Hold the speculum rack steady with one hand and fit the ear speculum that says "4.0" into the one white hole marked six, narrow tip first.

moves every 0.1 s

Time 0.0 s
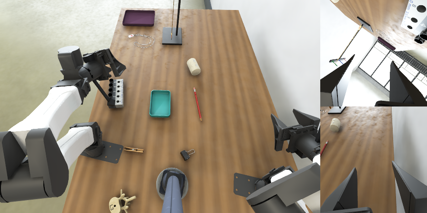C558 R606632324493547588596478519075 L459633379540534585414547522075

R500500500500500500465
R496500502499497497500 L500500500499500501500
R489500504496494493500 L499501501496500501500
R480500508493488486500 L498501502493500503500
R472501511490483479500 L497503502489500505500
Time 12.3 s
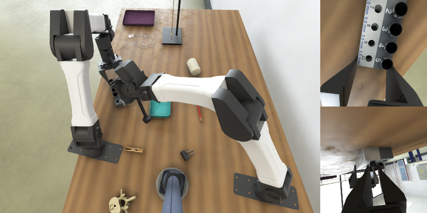C558 R457647356435556551437496423018 L450659382509595469408496461060

hold
R499503501
R499505501
hold
hold
hold
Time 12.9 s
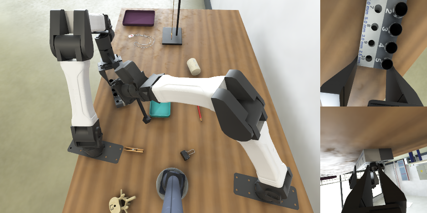C558 R457647356435556551437496423018 L450659382509595469408496461060

R498503500500500501514
hold
hold
hold
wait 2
R501498499499500500500 L502500502501498499515
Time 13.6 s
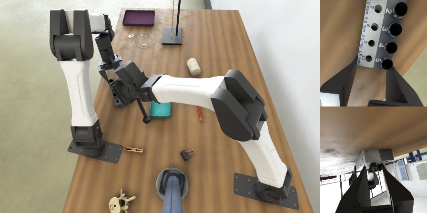C558 R457648356435556551437496423032 L450659382509595469408496461060

R502494497499499499500
R502488497
R502482497 L501499502
R505476498 L497493503500500501500
R509474497500498498500 L493486505500501503500
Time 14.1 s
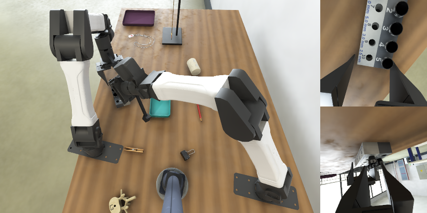C558 R457642356434556551437496423032 L450659383510595470408497461075

R520473496 L491473511505500505500
R529472496 L490461514510500507500
R538474496499498498500 L492450512515499508500
R543477496 L494445508518499508500
R547481495 L496450502516499507500
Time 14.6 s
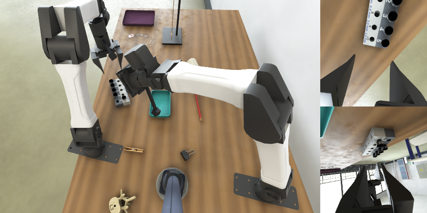C558 R468632356435556551437496423032 L448644389503599487408498461075

R547483494 L498460499512499506500
R542487494499498499500 L499475498507499504500
R534491495
R522495496 L498494498
hold
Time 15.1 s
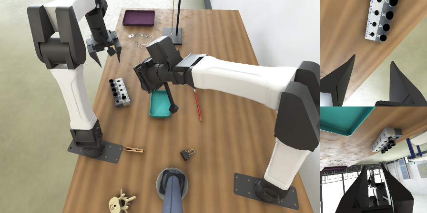C558 R482627355435556551436496423032 L448636388500600495408498460075

hold
hold
R501500497500499499500
hold
hold
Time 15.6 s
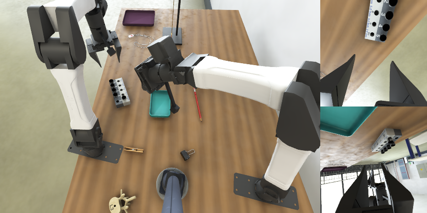C558 R482627355434556550437496422032 L448636388500600495408498460075

hold
hold
hold
hold
hold
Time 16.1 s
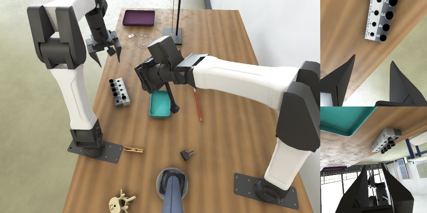C558 R482627355434556550437496422032 L448636388500600495408498460075

done
